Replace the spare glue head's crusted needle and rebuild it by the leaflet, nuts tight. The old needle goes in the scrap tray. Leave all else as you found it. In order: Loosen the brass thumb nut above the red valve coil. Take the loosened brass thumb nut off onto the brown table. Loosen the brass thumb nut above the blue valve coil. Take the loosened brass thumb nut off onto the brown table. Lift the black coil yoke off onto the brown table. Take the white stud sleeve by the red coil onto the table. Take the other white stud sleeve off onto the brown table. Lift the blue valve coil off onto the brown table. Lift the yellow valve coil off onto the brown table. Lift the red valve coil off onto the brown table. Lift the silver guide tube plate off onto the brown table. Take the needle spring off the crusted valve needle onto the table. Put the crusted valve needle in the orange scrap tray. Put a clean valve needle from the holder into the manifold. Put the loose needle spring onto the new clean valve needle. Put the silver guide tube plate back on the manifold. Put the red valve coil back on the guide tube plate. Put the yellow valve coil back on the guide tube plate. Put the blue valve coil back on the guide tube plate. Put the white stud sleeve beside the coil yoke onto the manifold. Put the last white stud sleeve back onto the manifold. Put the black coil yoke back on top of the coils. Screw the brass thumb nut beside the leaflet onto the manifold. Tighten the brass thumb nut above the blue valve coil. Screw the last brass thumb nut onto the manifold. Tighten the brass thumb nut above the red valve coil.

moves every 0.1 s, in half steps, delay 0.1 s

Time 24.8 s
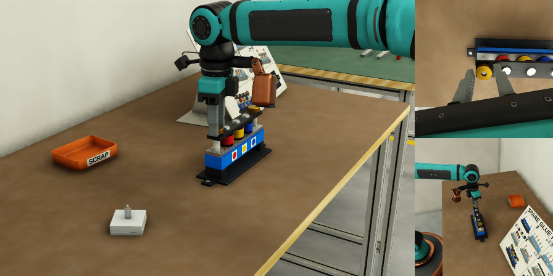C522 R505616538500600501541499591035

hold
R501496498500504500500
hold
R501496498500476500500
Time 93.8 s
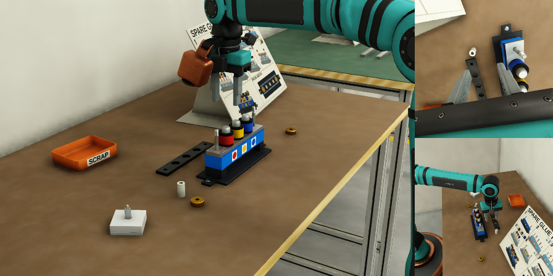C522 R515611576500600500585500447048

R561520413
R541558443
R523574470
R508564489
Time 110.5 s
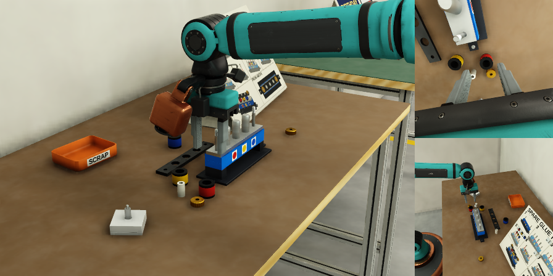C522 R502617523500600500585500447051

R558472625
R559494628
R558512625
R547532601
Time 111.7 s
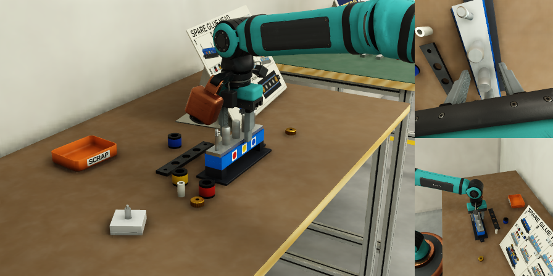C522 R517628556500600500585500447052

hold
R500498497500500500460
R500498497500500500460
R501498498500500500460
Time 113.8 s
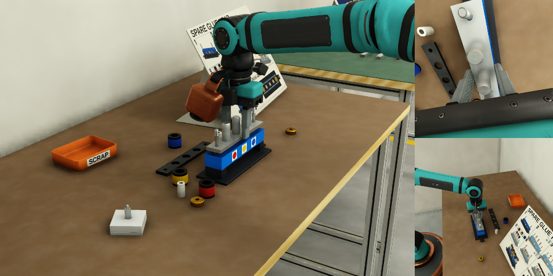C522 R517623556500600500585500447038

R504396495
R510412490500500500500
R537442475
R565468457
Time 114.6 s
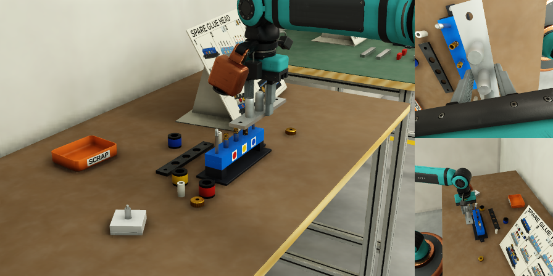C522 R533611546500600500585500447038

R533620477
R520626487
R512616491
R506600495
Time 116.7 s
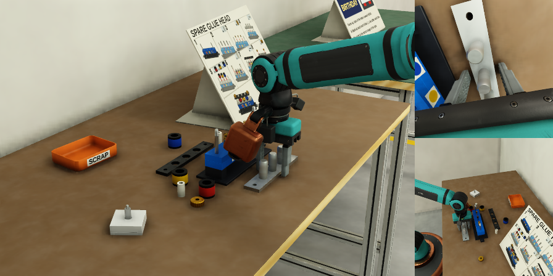C522 R537643543500600500585500447052

R501488498
R501470498
R501438498
R501404498
R496382509
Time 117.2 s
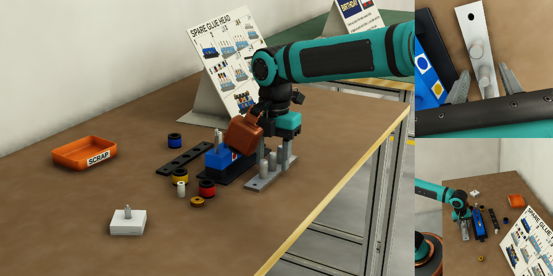C522 R537637543500600500585500447052

R482374527
R466396555500500500473
R447428583
R438466598
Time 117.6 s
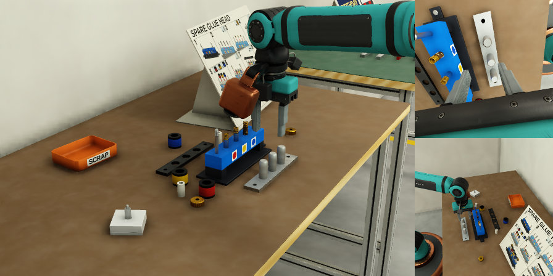C522 R533617550500600500585500447028

R437492600
R450516580
R471532548
R487538520
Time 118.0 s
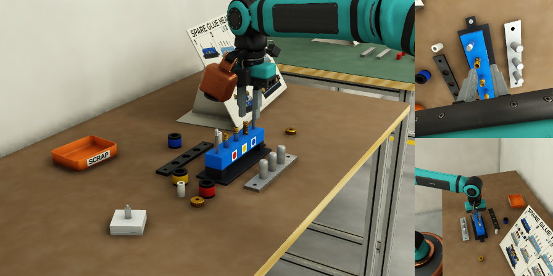C522 R524618564501600499585499447025

R496530505
R501518498
R501508498
R501502498
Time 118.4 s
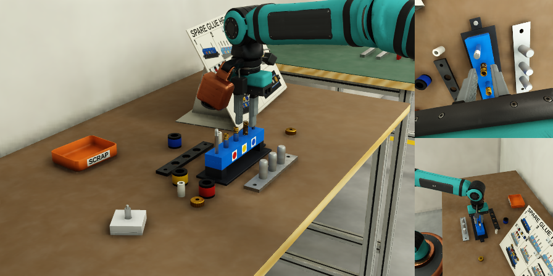C522 R523623565500600500585499447025

hold
R500498497502500501484
hold
hold
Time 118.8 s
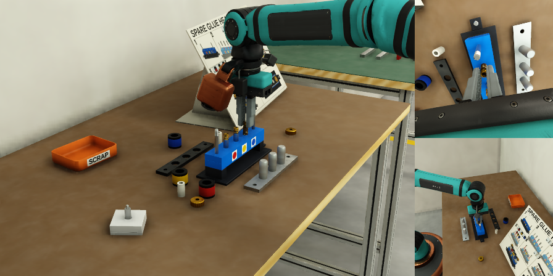C522 R523623565500600500585500447011

R501496498500500500497
R501498498500500500497
R501498498500500500497
R502498497500500500497
R502496497500500500497
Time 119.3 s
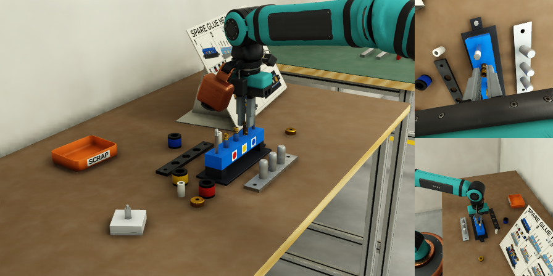C522 R523623565500600500585500447011

R502496497500500500497
R501496498500500500497
R501498498500500500497
R501498498500500500497
R501498498500500500497
R500498497500500500497
R500498497500500500497
R500498497500500500497
R502496497500500500497
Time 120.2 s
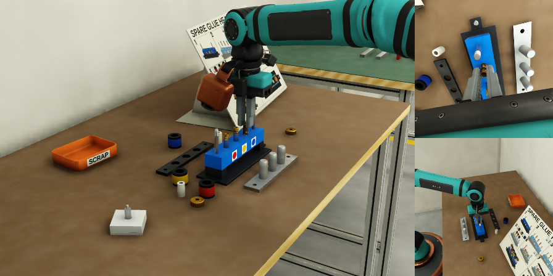C522 R523623565500600500585500447011

R502490497500500500497
R502476497500500500497
R493466500502500501497
R475464503502500501497
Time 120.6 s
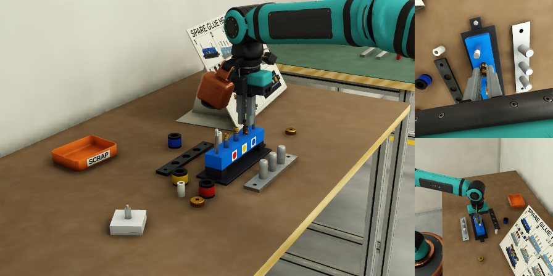C522 R523620565500600500585500447011

R447472507500500500497
R411480515500500500504
R383490519
R366496521
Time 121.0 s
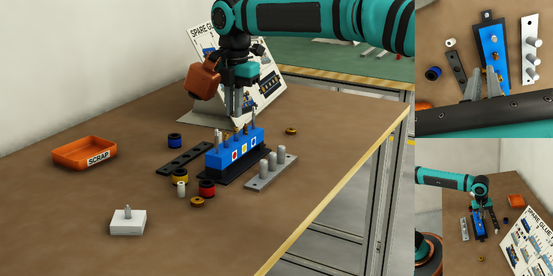C522 R511617567500600500585500447011

R363506522
R367524522
R379548521
R399580517
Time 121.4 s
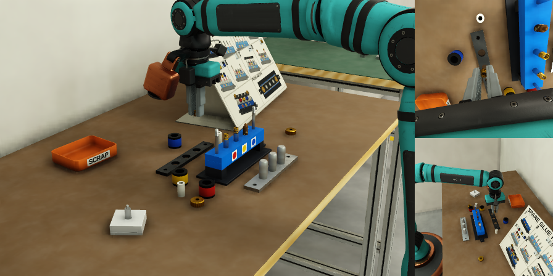C522 R491619571501600500585500447011

R424600510
R454608505
R476596502
R493572500
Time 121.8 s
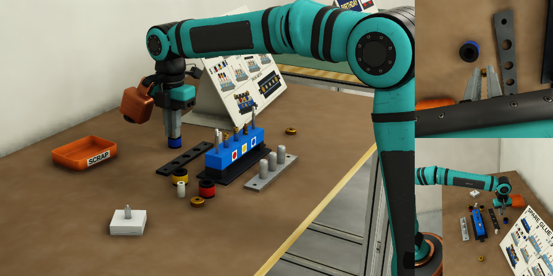C522 R479635573500600500585500447011

R500544497
hold
hold
hold
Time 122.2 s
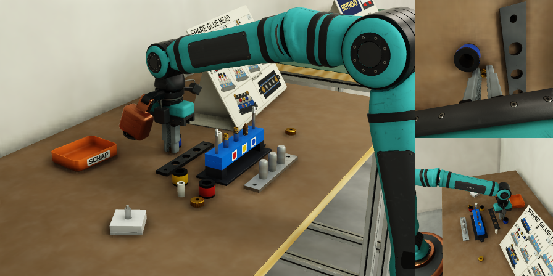C522 R478643573500600500585500447011

hold
R501498498500500500514
hold
hold
hold
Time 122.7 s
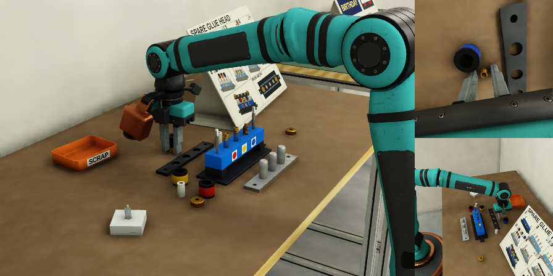C522 R478643573500600500585500447025

R501488498
R501470498
R505440496
R516406495
R537384491
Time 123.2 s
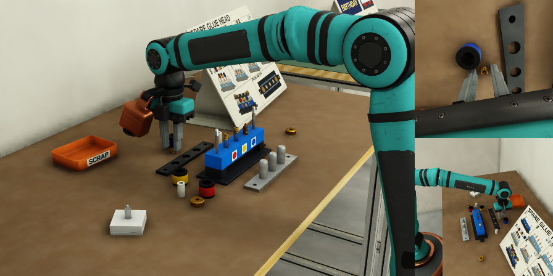C522 R478638573500600500585500447025

R568382486
R596398480
R618424477
R632448475
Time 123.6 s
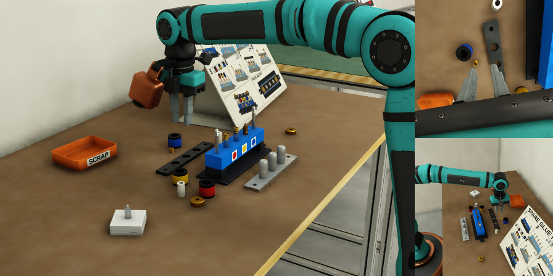C522 R489620571499600500585500447025

R641470474
R641488474
R632508472
R608530477
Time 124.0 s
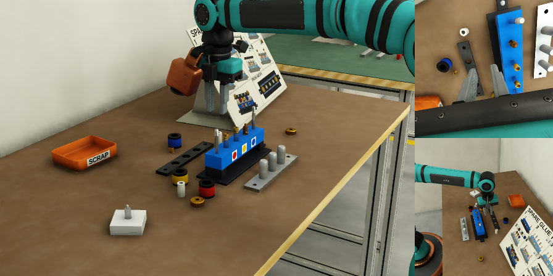C522 R509615568499600500585501447025

R569554485
R533564493
R510556497
R502534497
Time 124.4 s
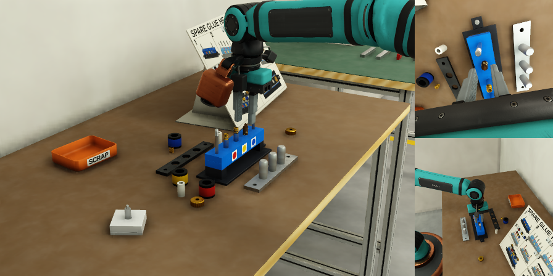C522 R523624565500600500585500447025

hold
hold
R501498498
R501498498500500500475
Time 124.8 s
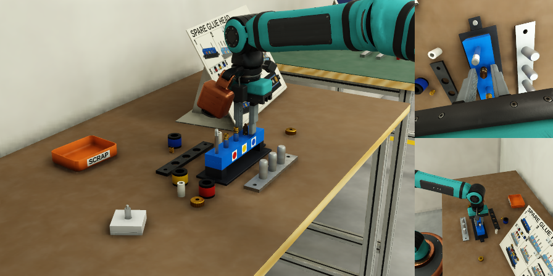C522 R523627565500600500585500447025

hold
hold
hold
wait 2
R501478498
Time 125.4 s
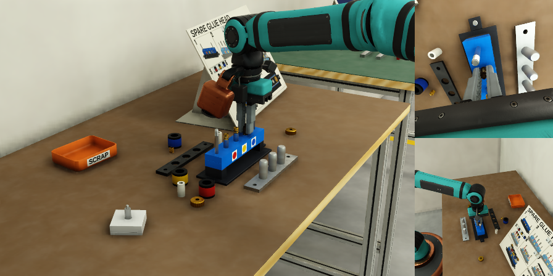C522 R523627565500600500585500447010

R500462497
R491454498
R478462496
R444474498
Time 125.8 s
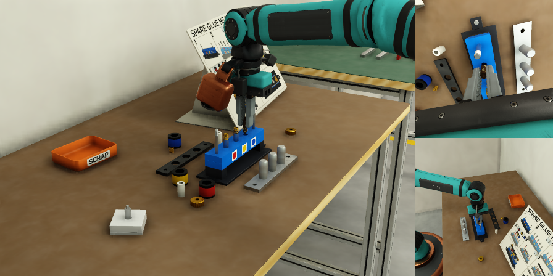C522 R523622565500600500585500447010

R410482497
R381488498
R367492497
R362494496
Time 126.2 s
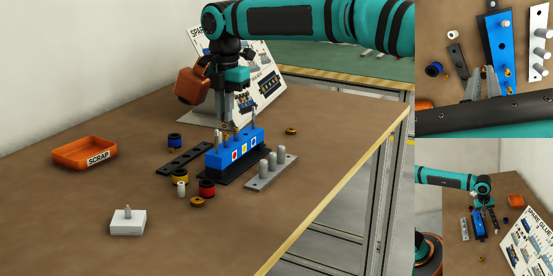C522 R505619565501600500585499447010

R360496496
R360496496
R360496496
R361498498
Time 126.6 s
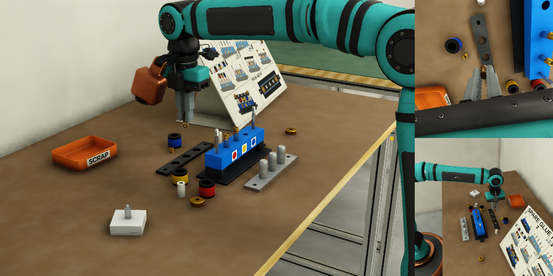C522 R482619565501600500585499447010

R361498498
R361500498
R360502496
R360506496
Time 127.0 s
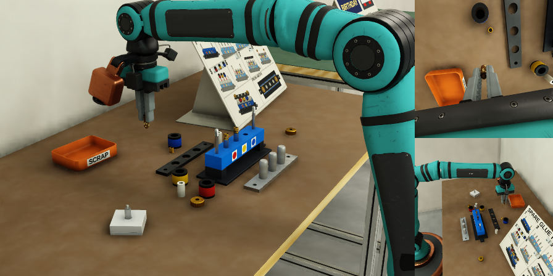C522 R459619565500600500585499447010

R361510495
R364518497
R372526496
R400536497
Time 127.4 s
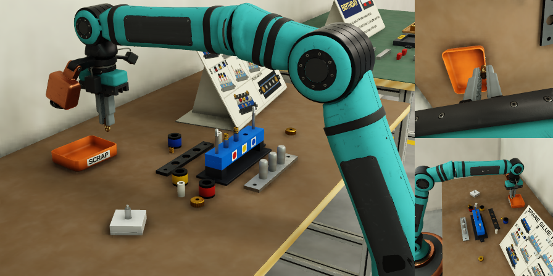C522 R436622565500600500585500447010

R432538496
R467526497
hold
hold
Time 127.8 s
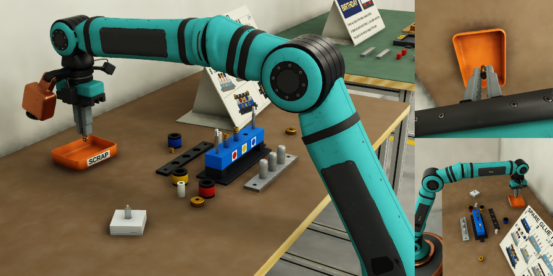C522 R427627565500600500585500447010

hold
R501510498
R501526498
R501542498
R501550498
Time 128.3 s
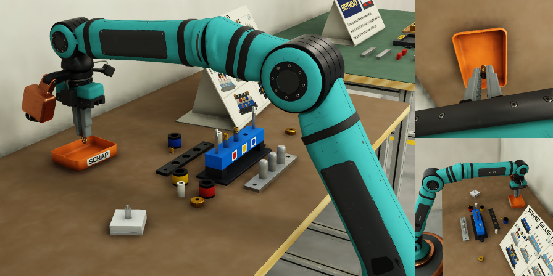C522 R427629565500600500585500447010

R502542497
R502528497
R502514497
hold
